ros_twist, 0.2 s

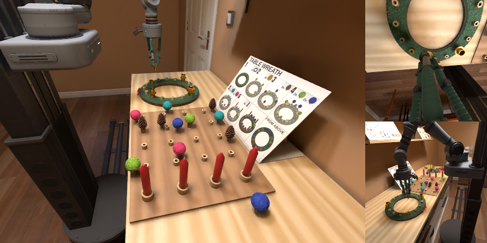R 389 358 173, 1 0 -100, 65 -76 1, 27. Base. Camera 309 -669 457, 20 80 -56, 97 -23 3

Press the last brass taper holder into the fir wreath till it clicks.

twist: {linear: {x: -0.078, y: 0.196, z: -0.028}, angular: {x: 0.00, y: 0.00, z: 0.00}}
gripper: {position: 0.018}
cmd_vel: {linear: {x: 0.000, y: 0.000}, angular: {z: 0.00}}
